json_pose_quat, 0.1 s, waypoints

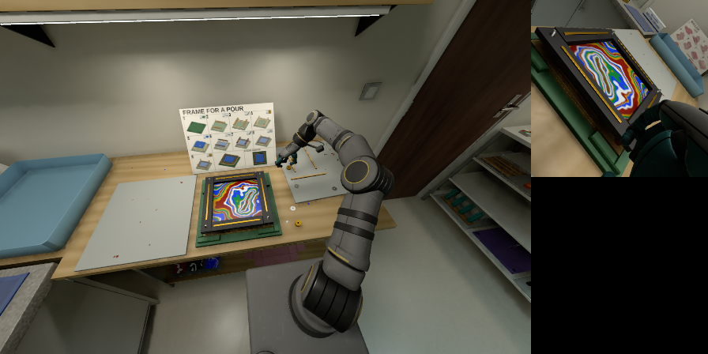R 530 -19 116, 1 0 -100, -13 99 0, 20, tips 14 17 90, 14 61 91, 5 36 62. Base. Head -9 49. Camera 17 147 653, 65 -10 -75, -15 -99 0
{"arm": {"position": [0.530, -0.019, 0.116], "rotation": [0.003, -0.067, 0.998, 0.000], "gripper": 0.020, "thumb": [0.014, 0.017, 0.090], "index": [0.014, 0.061, 0.091], "middle": [0.005, 0.036, 0.062]}, "base": [0.000, 0.000, 0.000], "head": [-0.150, 0.850]}

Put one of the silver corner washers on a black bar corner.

{"arm": {"position": [0.512, -0.077, 0.051], "rotation": [-0.002, -0.120, 0.993, 0.002], "gripper": 0.019, "thumb": [0.014, 0.016, 0.091], "index": [0.014, 0.062, 0.091]}, "head": [-0.149, 0.848]}
